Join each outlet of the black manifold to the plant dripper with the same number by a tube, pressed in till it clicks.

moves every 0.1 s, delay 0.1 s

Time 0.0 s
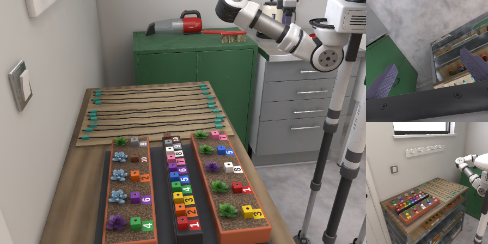C529 R602587603501600500483500401110e535550546

hold
R500497500
R500490500e500491500
R500482500e500482500
R500478500e500477500
R500480500e500478500
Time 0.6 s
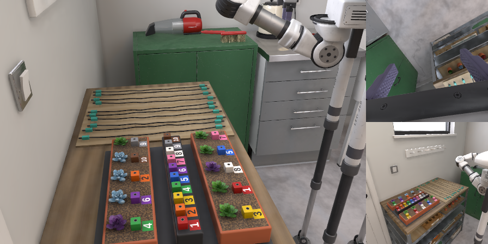C529 R602581603501600500483500401110e535546546

R500485500e499483500
R500493500
R500498500
hold
hold
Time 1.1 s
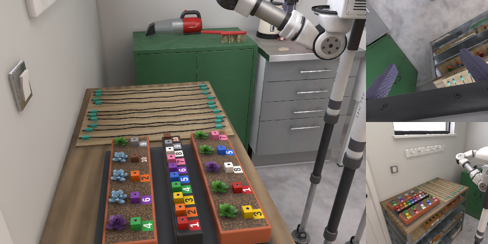C529 R602576603501600500483500401110e535539546

hold
B500500501
B502497507
B506492519
B511486533
B515481546
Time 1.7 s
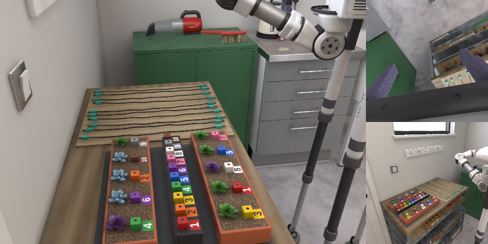C529 R598576603500600500486500401110e534539545

B518477557
B521474566
B523473572
B524472574
B524471573
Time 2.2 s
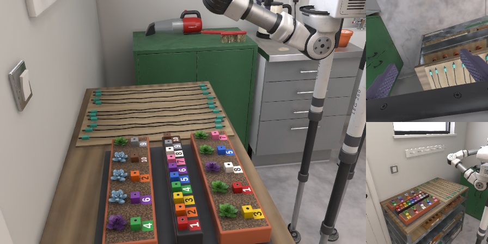C529 R569576596501600500512500401110e521539522

B523472570
B521475564
B518479556
B514483545
B510487532
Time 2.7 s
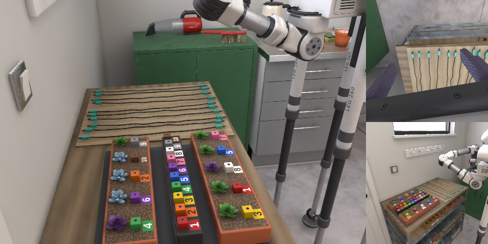C529 R547576586501600500532500405110e516539505

B505492518
hold
hold
hold
hold
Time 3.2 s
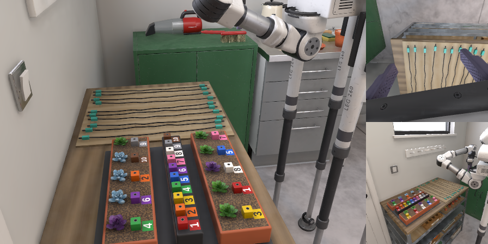C529 R543576583501600500536500407110e515539499

hold
R498504494500500498460
R496509487501501496460
R493517477502502493460
R490523468503503490500e507533457
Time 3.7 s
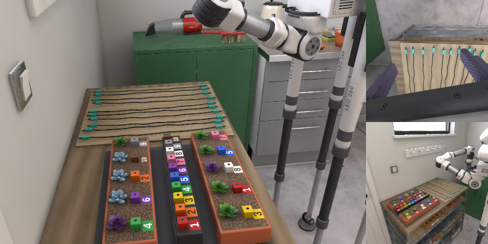C529 R541580578506600502535499406110e514546493

R488527461503503488500e517531447
R487528458503503487460e527524444
R487529458503503487460e529526449
R487529458503504487460e531524454
R487529458503504487460e531526459
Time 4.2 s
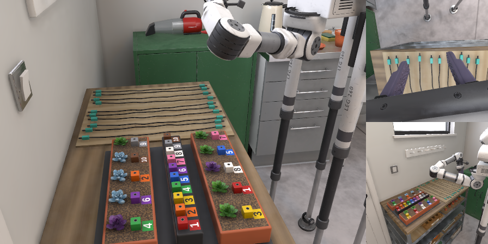C529 R535593559527596506530498405059e524558470

R487528457503503487472e532519466
R488529458503503487500e532511471
R487529458503504487500e531495477
R487529458503504487500e526492483
R487528458503503487500e520493488
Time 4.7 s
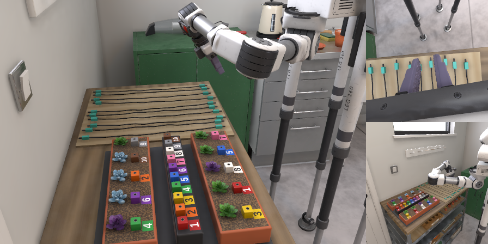C529 R528608537550586510523498403024e540566453

R488530459503504488500e513494493
R488531460503504488500e506489498
R488532462503504488500e499491502
R488533464503503488500e493495505
R490533469502503490500e489500507
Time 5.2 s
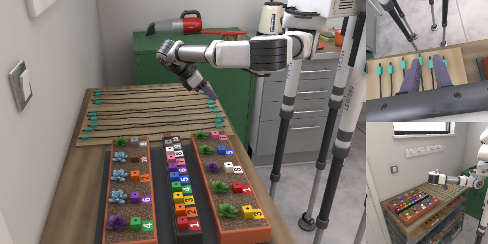C529 R521626514571569511516500401024e545562450

R492529475501502493500e488499508
R495521484501502497500e493499505
R496512491
R498506496500500500500
hold
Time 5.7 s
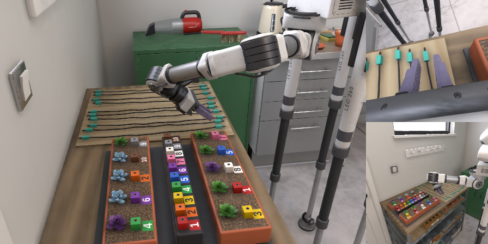C529 R518636506576564511514500401024e542563452

hold
hold
R504506503
R510513505
R515521506
R517524506
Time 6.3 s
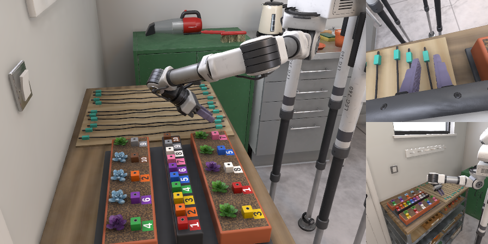C529 R520639507576564511514500401024e542564452

R515519504
R510512502
R504505501
hold
hold
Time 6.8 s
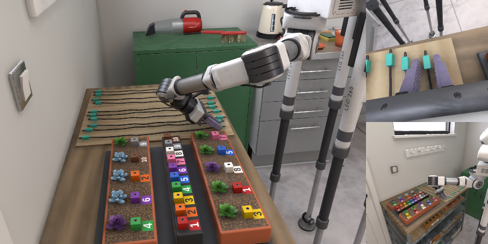C529 R526647509576564511514500401024e544569450

R500500500500500500476
hold
hold
hold
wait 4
R499494499498499503500
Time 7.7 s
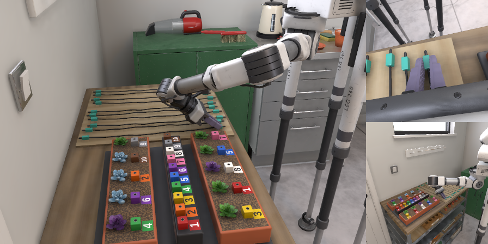C529 R526647509576564511514500401011e544569450

R499487498497498505500
R499476494495496509500e517468495
R499469489493494512500
R500464482491494515500
R500465477490494515500e543467489
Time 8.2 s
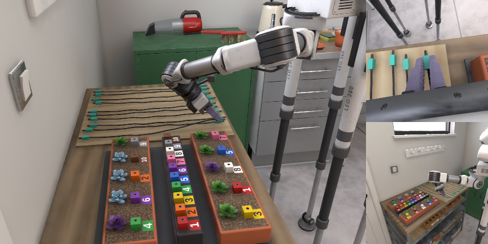C529 R526634505562578508522493403011e554553447

R501468471490493515500e548478488
R501472466491493515500e551489487
R501478461491493516500e553495488
R502482458490493516500e552495492
R502487455490493515500e550505492
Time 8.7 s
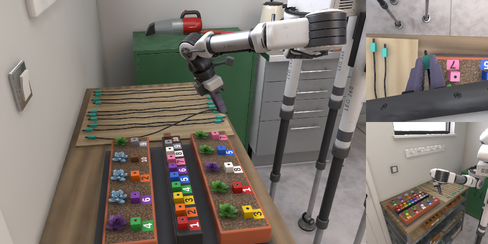C529 R526622488539592501536486408011e576546442

R502491454490493515500e550508494
R502495453491493516500
R502496452490493516500
R502497452490493516500
R502498452490493516500
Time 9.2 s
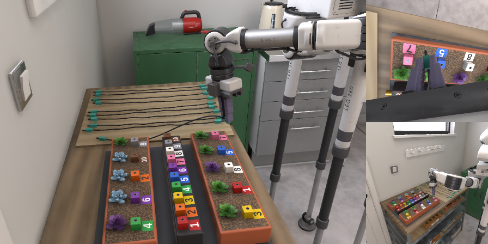C529 R526618461508599487554484417011e607548441

R502499452490493516500
R503499452490494516500
R503498452490494516500
R503498451490493516500
R503497451490493516500
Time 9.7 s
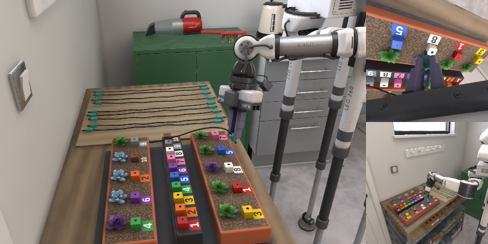C529 R527617438485595471566488426011e624553444

R503497452490493516500
R503499455490493516500
R503505459491493515500
R502513469492494512500
R501519480494496509500
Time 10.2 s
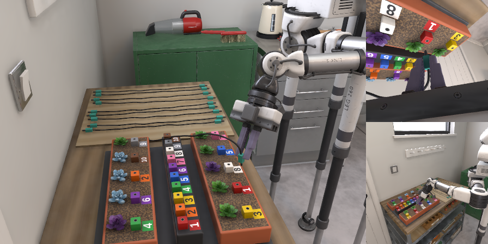C529 R528618414464580452578498437011e640565449

R500519491496498506500
R500514497
R500507500
hold
hold
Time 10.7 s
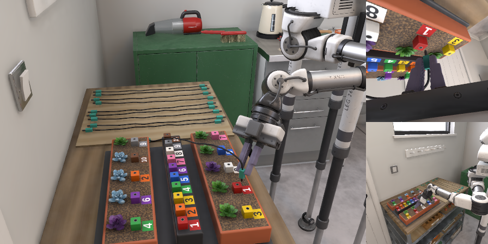C529 R528624411460576449579500439011e641571450

hold
R497502501
R494503501
R494505501
R495506501
R497509500e498510498
